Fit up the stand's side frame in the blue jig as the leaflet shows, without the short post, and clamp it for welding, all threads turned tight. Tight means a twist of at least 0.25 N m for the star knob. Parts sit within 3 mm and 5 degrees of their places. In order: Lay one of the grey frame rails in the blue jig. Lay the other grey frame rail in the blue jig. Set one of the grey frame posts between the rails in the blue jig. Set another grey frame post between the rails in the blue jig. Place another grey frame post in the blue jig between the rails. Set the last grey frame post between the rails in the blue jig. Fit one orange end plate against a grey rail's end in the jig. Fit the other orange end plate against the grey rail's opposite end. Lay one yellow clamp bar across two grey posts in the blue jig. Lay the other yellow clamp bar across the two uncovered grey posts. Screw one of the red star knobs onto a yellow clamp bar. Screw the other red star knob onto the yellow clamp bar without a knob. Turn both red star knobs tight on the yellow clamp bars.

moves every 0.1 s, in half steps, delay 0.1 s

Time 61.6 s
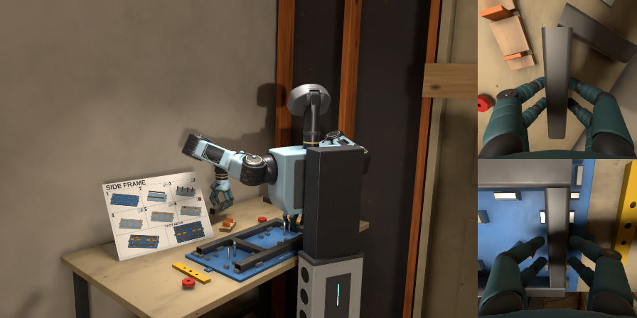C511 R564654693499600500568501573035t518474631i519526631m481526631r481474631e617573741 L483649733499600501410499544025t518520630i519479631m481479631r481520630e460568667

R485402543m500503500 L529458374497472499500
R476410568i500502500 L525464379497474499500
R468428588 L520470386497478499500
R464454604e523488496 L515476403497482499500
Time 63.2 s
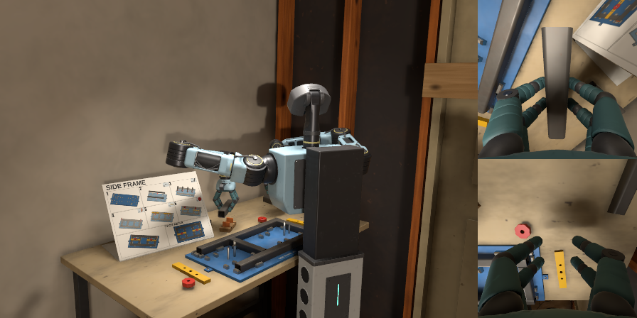C511 R547635747500600500568500573043t518471631i519529631m481529631r481471631e623569741 L489640699500600500402500521025t518520630i519479631m481479631r481520630e448570636

hold
hold
B499499507
B497498519
B494497532
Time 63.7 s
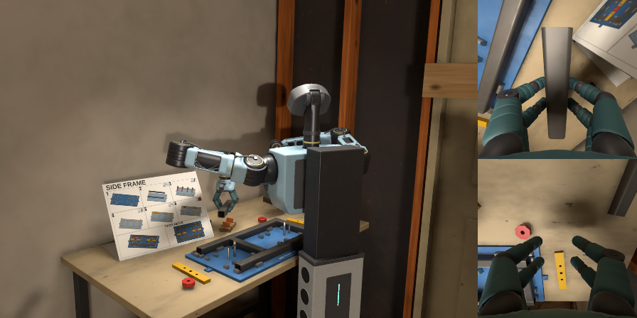C511 R546635747500600500567500574043t518471631i519529631m481529631r481471631e623569742 L488640698500600500402500519025t518520630i519479631m481479631r481520630e449570635

B492496544
B491494554
B489493563
B488492570
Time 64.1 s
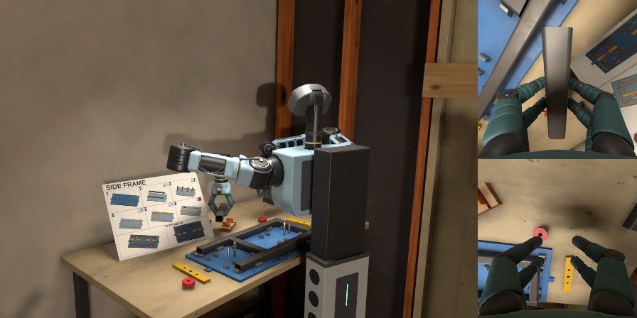C511 R536635740500600500558500581043t518471631i519529631m481529631r481471631e612569744 L484640685500600500400500508025t518520630i519479631m481479631r481520630e453570617

B488492574
L504496498501500502500 B488491575
B487492574
B488492572
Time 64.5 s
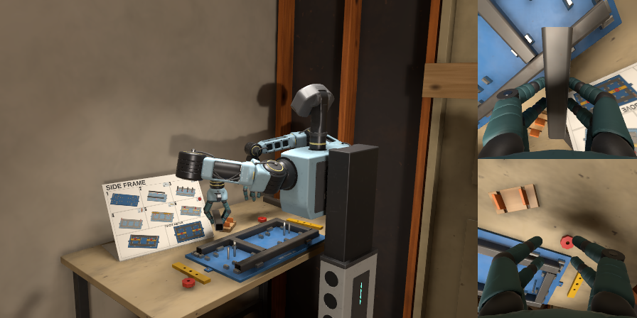C511 R517635723500600500536500593043t518471631i519529631m481529631r481471631e593569746 L481641657500600500401500483025t518520630i519479631m481479631r481520630e465570587

B489493566
B490494558
B492495548
B494496537
